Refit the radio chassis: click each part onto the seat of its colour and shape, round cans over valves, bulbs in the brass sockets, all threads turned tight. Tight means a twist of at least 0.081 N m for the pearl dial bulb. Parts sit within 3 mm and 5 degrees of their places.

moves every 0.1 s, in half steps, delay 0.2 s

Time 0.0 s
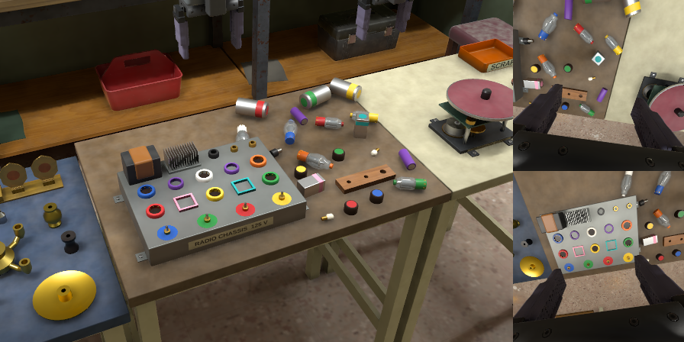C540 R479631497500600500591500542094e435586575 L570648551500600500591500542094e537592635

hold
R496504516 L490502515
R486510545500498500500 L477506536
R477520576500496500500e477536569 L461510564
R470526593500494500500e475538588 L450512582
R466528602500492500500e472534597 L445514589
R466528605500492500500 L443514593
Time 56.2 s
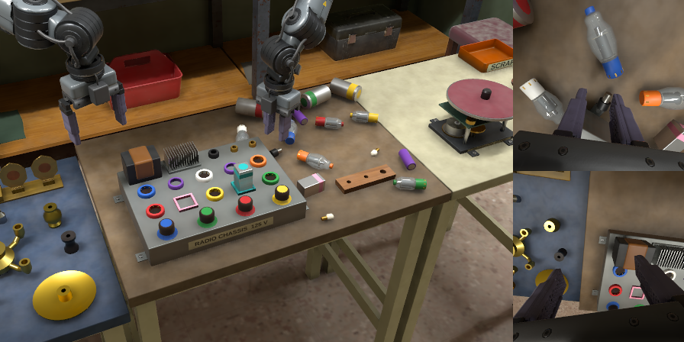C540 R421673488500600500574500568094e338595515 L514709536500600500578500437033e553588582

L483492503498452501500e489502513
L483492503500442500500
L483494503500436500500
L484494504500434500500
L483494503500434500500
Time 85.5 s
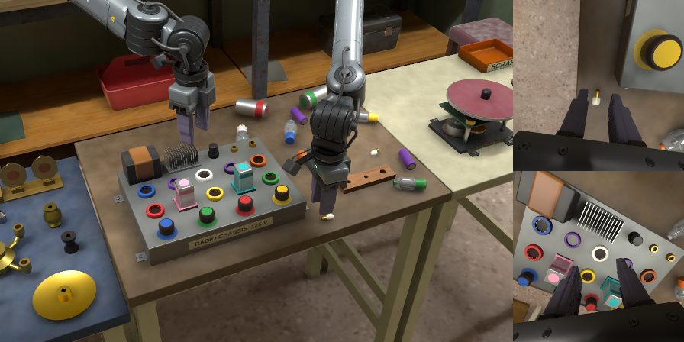C540 R469680495500600500546500589048e393603537 L536709473500600500462499593029e549611550

hold
hold
L502514499500498500500
L502530499500496500500
L499536498499494498500
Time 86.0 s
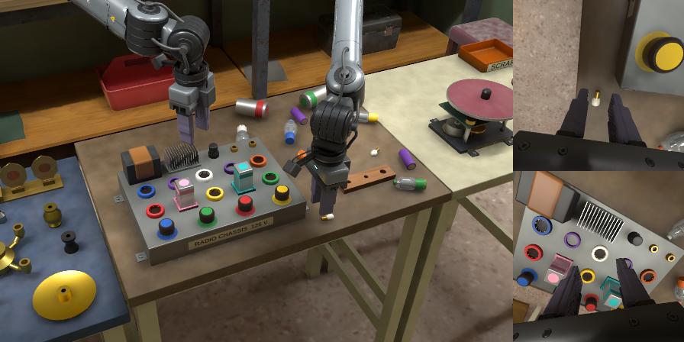C540 R469680495500600500546500589048e393603537 L536710473500600500462500593029e549611550

L499536498499494498500
L497530499
L500522500
L500512500
hold
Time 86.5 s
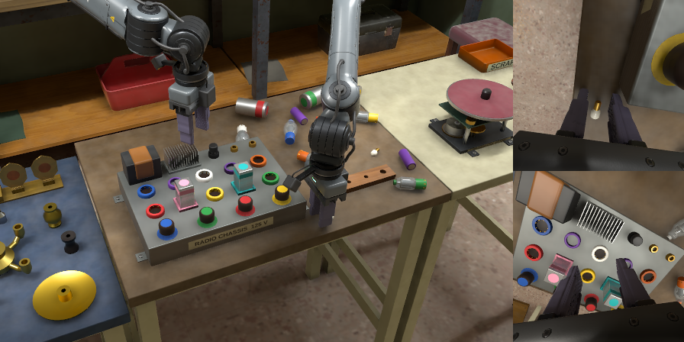C540 R469680495500600500546500589048e393603537 L536719472500600500459500591029e547609543

hold
L500500500500500500471
hold
hold
hold
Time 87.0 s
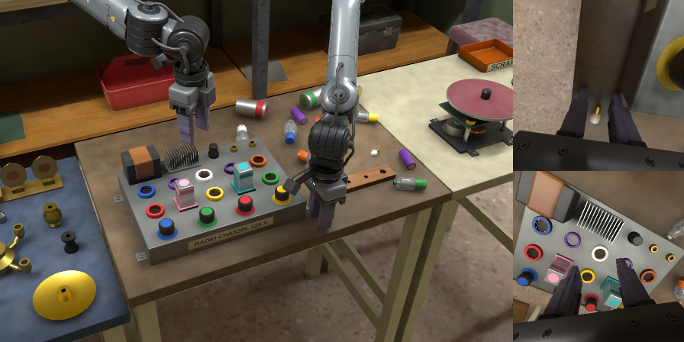C540 R469680495500600500546500589048e393603537 L536720473500600500459500591029e547609542

hold
hold
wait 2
L500472504e515510530
L499444510498502501500e523516556
L498450517497516502500e521512557
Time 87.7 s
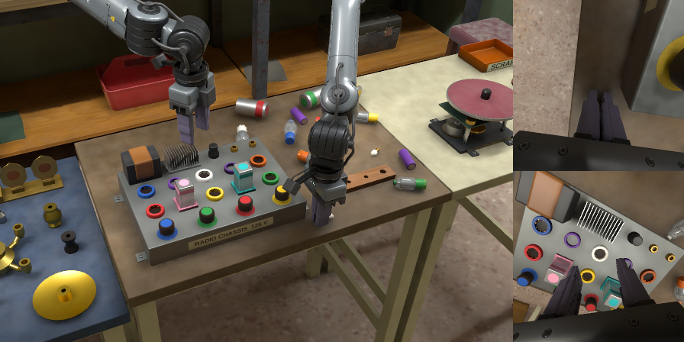C540 R469680495500600500546500589048e393603537 L536719473500600500459500591007e548610545

L495464519495534503500
L494470522487546505500
L493470525476554507500
L493474527472558507500
R500498500500500500480 L492476526469558506500
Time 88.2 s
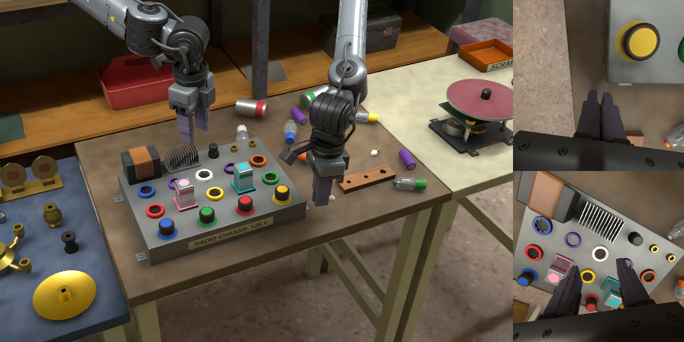C540 R469680495500600500546500589048e393603537 L535707477497600492485508599007e557612562

R500488500 L491478524467556503500e570484554
R503478501 L489480525465554499500e572478549
R511472503 L492482526461552497500e565474545
R522472506 L491482524460552495500
R536478510 L492482523458550492500
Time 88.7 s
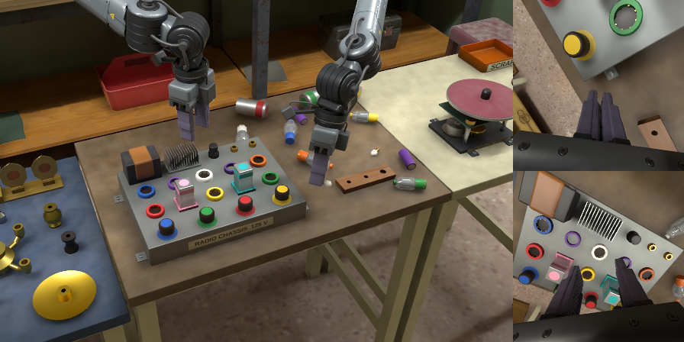C540 R469677495501600500546500589030e395603540 L533700484483593466537538585007e575607577

R548484511 L492482523457548490500
R555492515 L491482524455544487500
R557498515 L491482524453542483500
R555502515 L491484524452540481500
R556504514 L492484523451538480500
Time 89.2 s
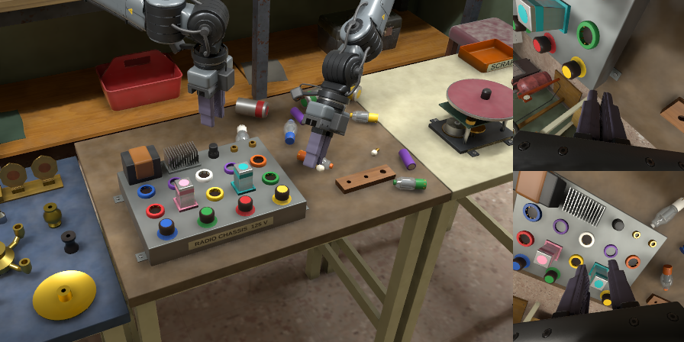C540 R482672499500600500546500589028e402607534 L530695491470576442572558538007e585600587

R559506514 L492484523449534479500
R559508514 L491482521448532477500
R556508514 L491484521447528475500
R556510514 L491484521446524474500
R555512512 L489482520443520473500e480514498
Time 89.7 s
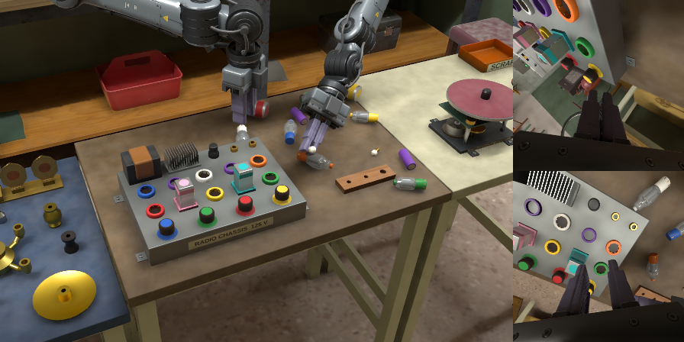C540 R498674503500600500546500589028e413611525 L528690497460550423588545484007e585599592

R557512511 L489482518444516475500
R554510510 L491484512446512478500
R551510508 L490486510452508484500
R545510506 L491488505460502495500
R540510502 L493490500472500507500
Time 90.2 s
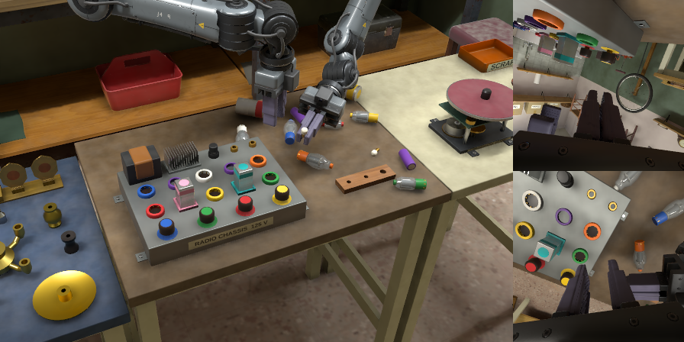C540 R513677506500600500546500589028e426614520 L525686503455515412589506455007e576604590

R534508499 L493494500484500509500
R529506495
R525504490
R518502492500500500472
R509502495
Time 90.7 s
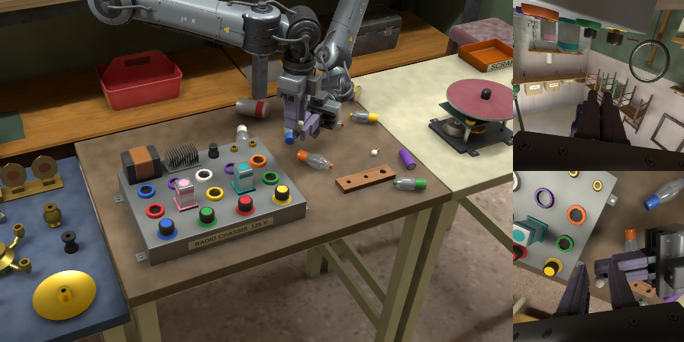C540 R523679506500600500546500589028e435614517 L524684503454498411589500454007e568608589

hold
hold
hold
hold
hold
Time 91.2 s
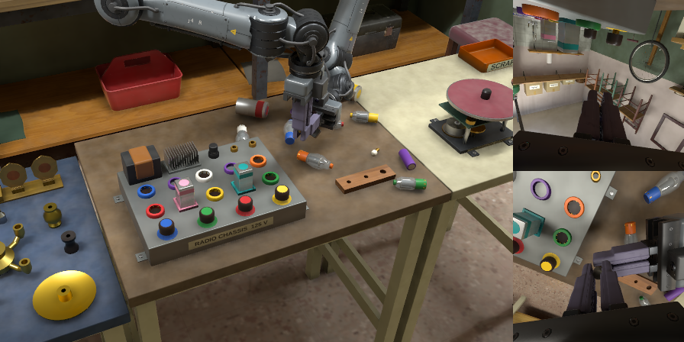C540 R525679504500600500546500589011e437613517 L524684503454498411589500454007e568608589

hold
L498500497500500500515
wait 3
L500500500
hold
R498500497500492500500 L505500509503500498508
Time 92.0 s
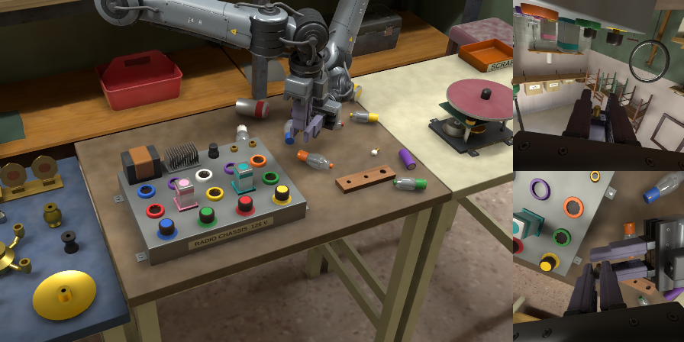C540 R525679505500600500546500589011e437613517 L524684503454498411589500454022e568608588

R493500492500476500500 L513502523507500496500
R485504495500454500500 L526508533516500491500
R474508503500430500500 L536516535529500483500
R467512507500412500500 L548522535539502475500
R462516510501402502500 L559526538546502471500
